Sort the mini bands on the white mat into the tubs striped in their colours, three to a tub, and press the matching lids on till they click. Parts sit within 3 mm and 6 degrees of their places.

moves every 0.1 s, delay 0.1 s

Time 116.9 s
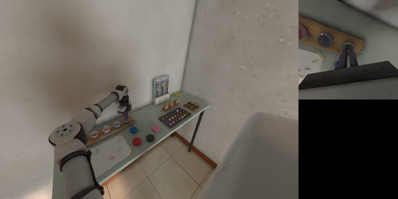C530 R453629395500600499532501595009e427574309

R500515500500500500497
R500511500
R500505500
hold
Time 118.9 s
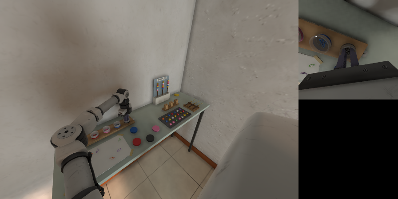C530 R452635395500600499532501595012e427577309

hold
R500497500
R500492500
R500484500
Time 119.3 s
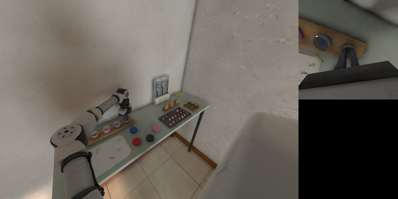C530 R452634395500600499532501595012e427577309

R502479497
R512485485
R523495472500500500540
R529505463500500500540e482504483
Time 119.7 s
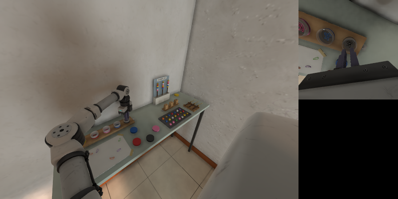C530 R456627391499600499532501595012e426573308

R529511462500500500540
R524514468500500499540
R518513477499500499540
R510510488499500500535
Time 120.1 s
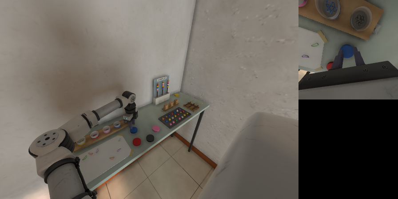C530 R467632377500600500532500595038e419575301

R504507496
hold
hold
hold
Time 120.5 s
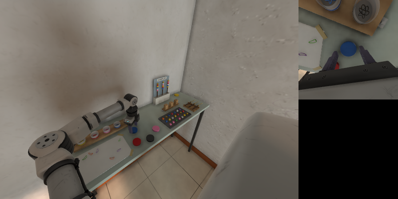C530 R469634375499600499532501595066e419576301

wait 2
R500508500
R500514500
R500513500
R500506501
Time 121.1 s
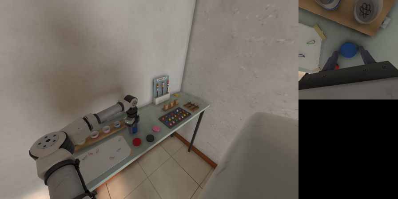C530 R469637374499600499532501595066e418578301

hold
hold
R500500500500500500478
hold
R500501500
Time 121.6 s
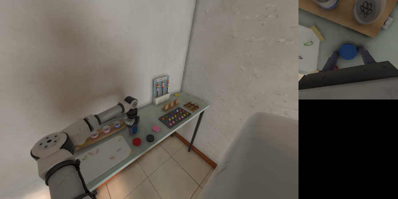C530 R469639375499600499532501595066e419579301

hold
hold
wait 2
R499501499500500500490
hold
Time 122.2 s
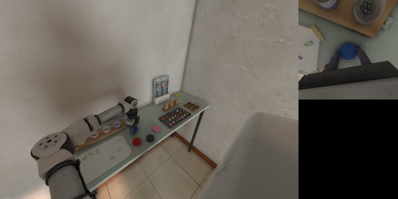C530 R469639375499600499532501595051e419579301

R500501500
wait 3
R500493500
R498485501500500499500
R485479504500500498500
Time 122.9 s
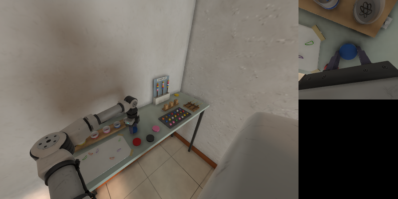C530 R469637375500600499532501595051e418578301

R471478508499500496500
R460481511498500495500
R456484513498500496500
R454490513499500496500
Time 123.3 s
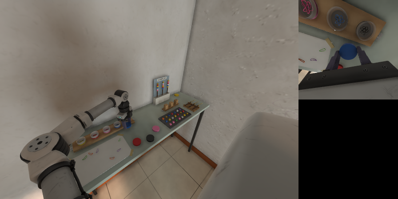C530 R455628378506600497532501595051e416576298

R457494512499500496500
R464499510499500496500
R474501508499500497500
R486503504
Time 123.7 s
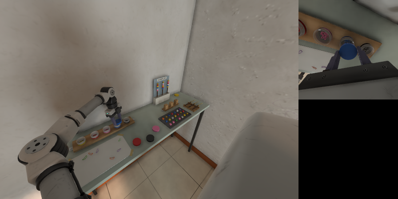C530 R439626383512599495532500595051e416576297

R495504502
R499503500500500500500
hold
hold
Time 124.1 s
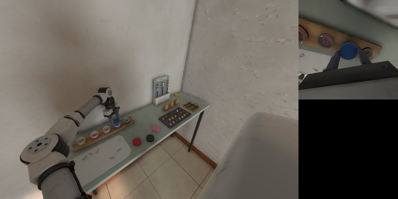C530 R436628383513599495532501595051e416577297

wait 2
R500504500
R501508500
R502507499
R503503499
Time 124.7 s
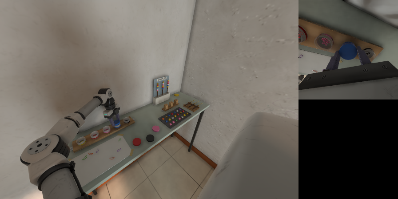C530 R437630383513599495532501595051e416578297

hold
R501501500500500501500
R500502500501500505500
R500502500502500508500
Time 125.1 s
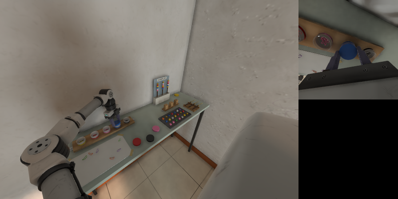C530 R437630383511599495532501595051e416578297

R500502500503500508500
R500503500503500507500
R500502500502500504500
hold
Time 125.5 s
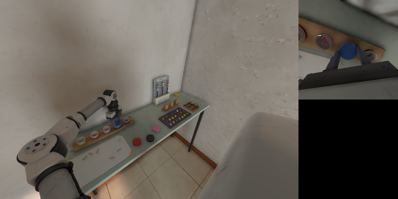C530 R437631383500600499532501595051e415576296

hold
R499504500
R499508500
R499511500
R500513500
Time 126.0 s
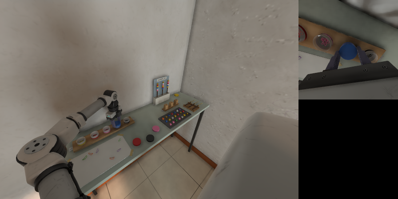C530 R437632383500600500532500595051e415576297

R500513500
hold
R499513500499500500500
hold
R499512500
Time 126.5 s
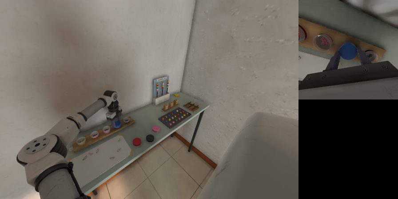C530 R437632384500600500532501595051e415576297

R500507500
R500502500500500500510
R500501500500500500509
hold
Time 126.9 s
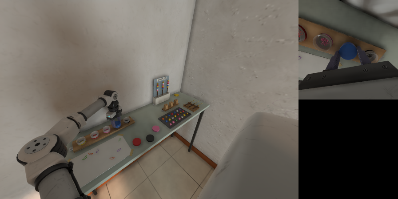C530 R437632383500600499532501595051e415576296

hold
hold
hold
R500499500
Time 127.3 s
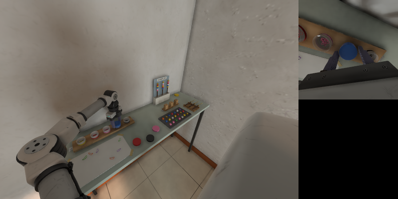C530 R437632383500600499532501595060e415576296

hold
hold
hold
R500497500
R500493500
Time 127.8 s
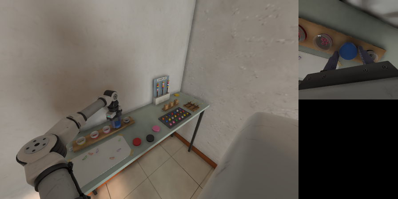C530 R437632383500600499532501595060e415576296

R500488500
R502487499
R515490493
R530495487500500500505
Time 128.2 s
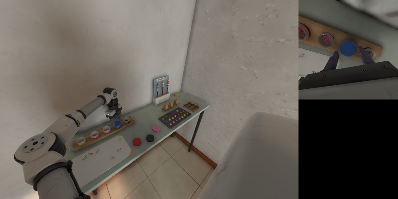C530 R438627383500600499532501595060e415574296

R540500483
R544504481
R546506481
R546506481
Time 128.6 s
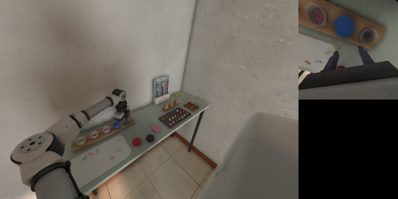C530 R455627375499600500532500595065e415573295

R546507481e505504507
R545507481e507507510
R546507481e509503511
R545506481e510502512
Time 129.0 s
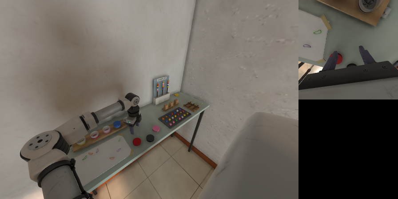C530 R475630368499600500532500595065e417574298

R544505481e512502514
R541504482e513500514
R534505485
R525504490
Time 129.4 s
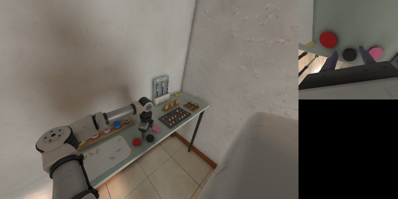C530 R493632360499600500532501595065e422574304

R513504495
R505504498
R500503500
hold
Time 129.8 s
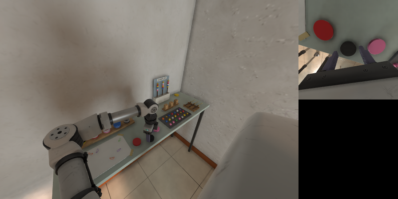C530 R498634358500600500532500595065e425575307

hold
R500500500
R500501500
R500508500
R500514500
R500512500
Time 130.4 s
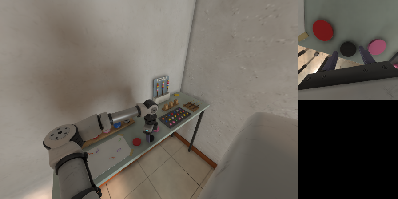C530 R498635358500600500532500595065e424575307

R500506500
hold
hold
R500500500500500500478
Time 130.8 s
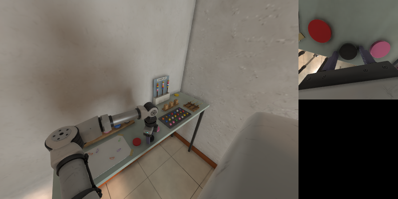C530 R498638358500600500532501595065e424577307

hold
hold
hold
hold
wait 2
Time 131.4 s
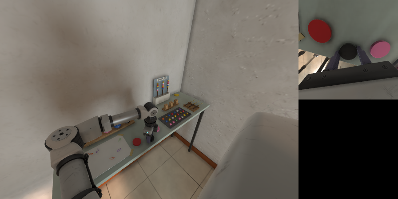C530 R498638358500600500532501595052e424577307

hold
R500493500
R498485502
R486484511499500498500
R473487521499500497500
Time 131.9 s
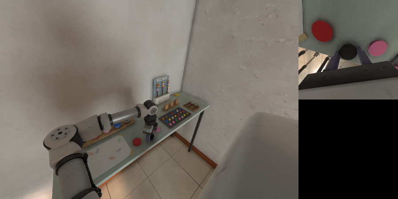C530 R497634359500600500532500595052e424576307

R464490529499500497500
R461491532499500497500
R459493534499500497500
R458494534499500497500
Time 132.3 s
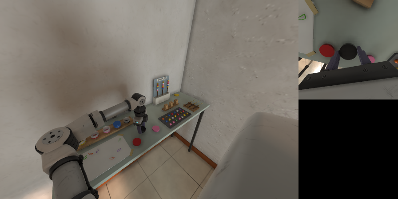C530 R481630371505600497532501595052e421575304

R458494534499500498500
R459494534500500498500
R460494533500500497500
R462495531499500497500
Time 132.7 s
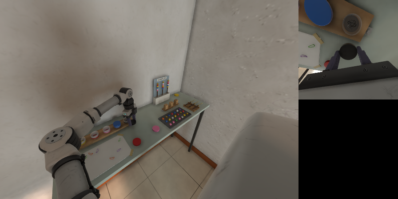C530 R464628385509599496532501595052e422576305

R469497525499500498500
R478499519500500499500
R488501510
R496503504
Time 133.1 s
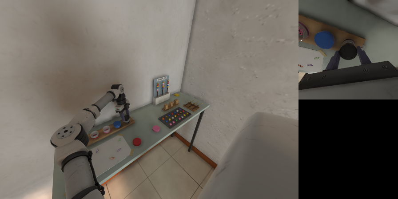C530 R452627395513599494532501595052e427576309

R500502501500500500500
hold
hold
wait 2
R500504500
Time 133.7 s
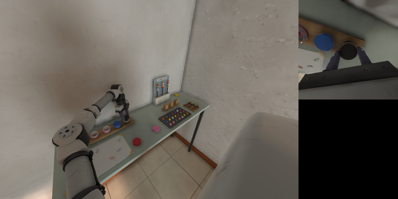C530 R451628395513599494533501595052e428577310

R501507500
R502506500
R503503499
R502502499
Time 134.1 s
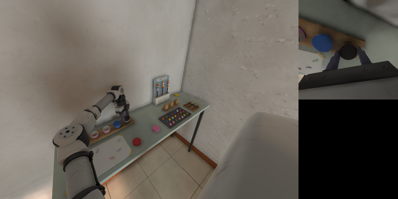C530 R452630395513599494532501595052e428578310

R501502499501500501500
R500502500502500504500
R500501500502500507500
R500502501503500508500
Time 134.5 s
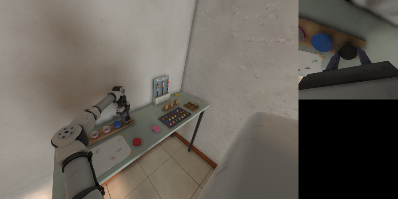C530 R452630395509600496532501595052e427577309

R500503500503500508500
R499502500
hold
hold
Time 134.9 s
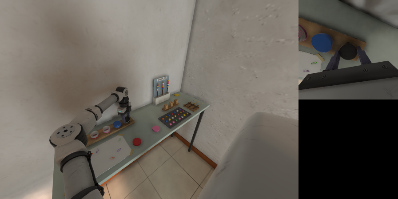C530 R452631395500600499532501595052e427576309

hold
R500504500
R500508500
R500511500
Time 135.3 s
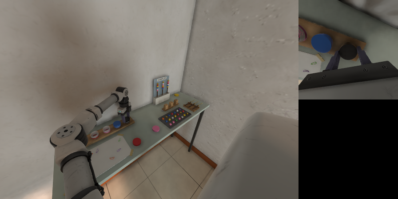C530 R452632395500600499532501595052e427576309

R500513500
R500514500
R500514500499500500500
R500513500
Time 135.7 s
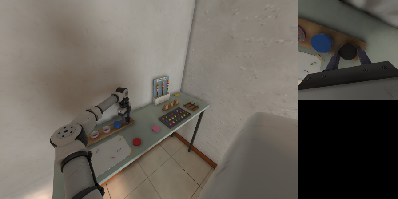C530 R452632395500600500532500595052e427576310

hold
R500512500
R500507500
R500502500499500500510
R500501500500500500508
hold
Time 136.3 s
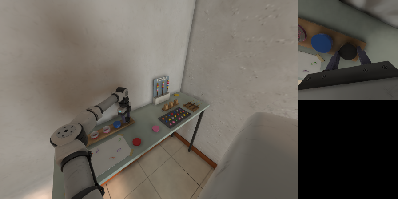C530 R452632395500600499532501595052e427576309

hold
R500500500
hold
hold
hold
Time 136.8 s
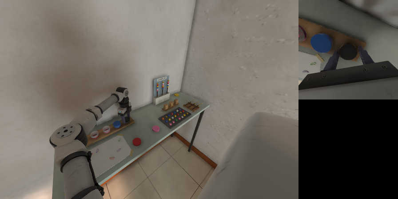C530 R452632395500600499532501595060e427576309

hold
R500496500
R500492500
R500488500
R503487499
R517491495
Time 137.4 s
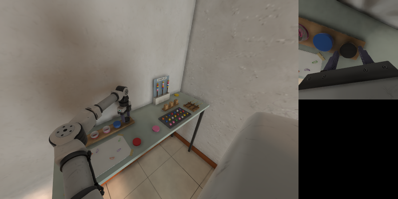C530 R452629395500600499532501595060e427574309

R533496490500500500506
R544501486
R549504485
R551507485
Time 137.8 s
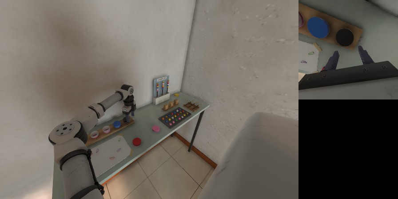C530 R464627391500600500532500595060e428573309

R551508485e511506510
R550508485
R549507485
R548507485
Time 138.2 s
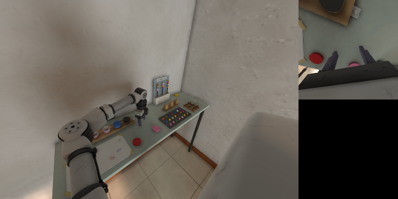C530 R486630385500600500532500595066e432574313

R545507486
R537506489
R528505492
R515505495
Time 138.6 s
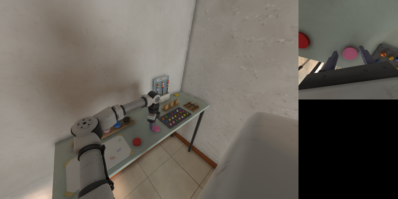C530 R504632380500600500532500595066e439575318

R505505498
hold
hold
hold
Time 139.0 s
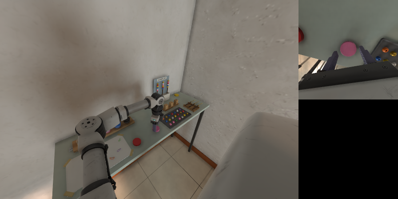C530 R508634378500600500532500595066e441576319

R500507500
R500514500
R500513500
R500506500
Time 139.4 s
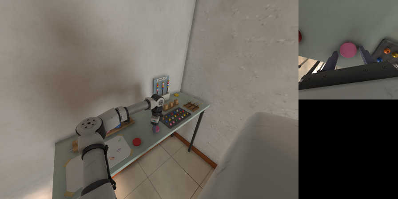C530 R508637378500600500532500595066e441577319

R500502500
hold
R499501501500500500478
hold
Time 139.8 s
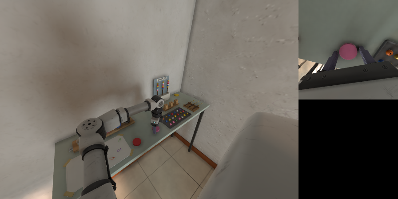C530 R508639378500600500532500595066e441578319

R500500500
hold
hold
R500500500
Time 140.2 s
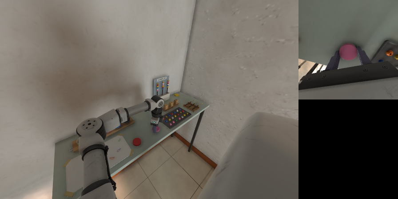C530 R508639378500600500532500595052e441578319

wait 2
R500492500500500500490
R497485500
R481484499499500499500
R463488497
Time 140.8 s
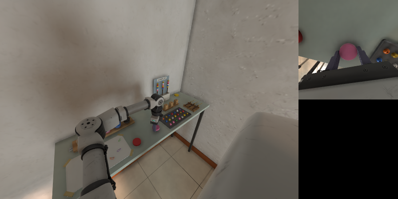C530 R507635378500600500532500595052e440577319

R450491496499500498500
R446493496499500498500
R444494496499500498500
R443494496499500498500
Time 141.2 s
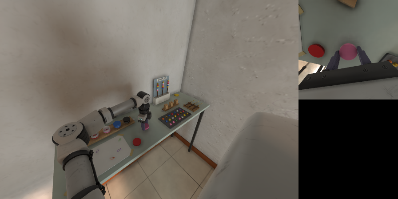C530 R486631377503600498532501595052e428575310

R443494496499500498500
R444494496499500498500
R444493496499500498500
R444493497499500498500
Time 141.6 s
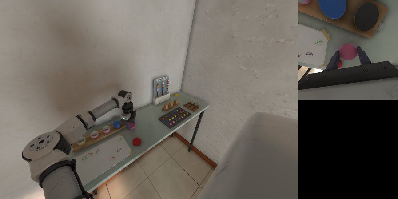C530 R462629375507600497532501595052e417575299

R443495497499500498500
R444497496499500498500
R445499496499500498500
R448500497499500498500
